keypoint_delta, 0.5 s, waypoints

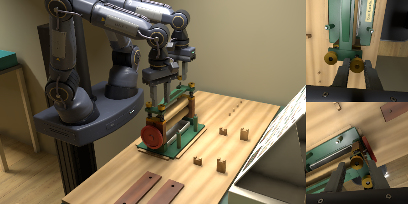R 6 467 1021, 0 100 0, -82 0 -57, 41. L 89 463 1242, -1 100 0, -84 -1 54, 25. Base. Camera 691, -2 42 91, 100 5 0

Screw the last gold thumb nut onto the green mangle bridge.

R499500499501499501501499501 L500505500510500491489500506
